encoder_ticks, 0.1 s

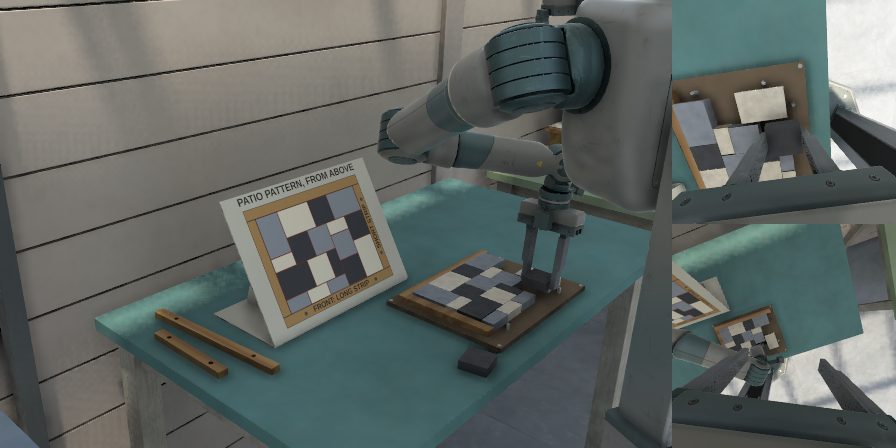R joints 107 38 -84 117 -71 98 -99, 498 -159 1358, 0 0 -100, 0 -100 0, 128. L joints 64 4 -106 106 -116 86 45, 370 -63 935, -4 9 -100, -89 -46 0, 57. Torso joints 938. Base. Camera -786 847 1628, 87 -32 -38, -35 -94 1
3266,2484,1089,3381,1245,3165,920,128,2780,2094,841,3259,727,3023,2562,57,938,0,0,2048

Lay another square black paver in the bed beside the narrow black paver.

3266,2485,1089,3381,1245,3165,920,128,2778,2094,839,3256,724,3021,2560,47,938,0,0,2048
